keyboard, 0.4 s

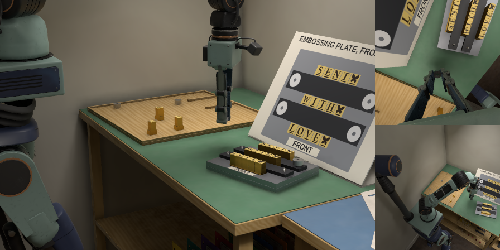R 82 406 1475, -2 100 0, -32 -1 -95, 20. Base. Camera 498, 0 28 96, 100 2 0

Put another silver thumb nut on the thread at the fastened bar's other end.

> d33 f12 s76 i1 q27 x20
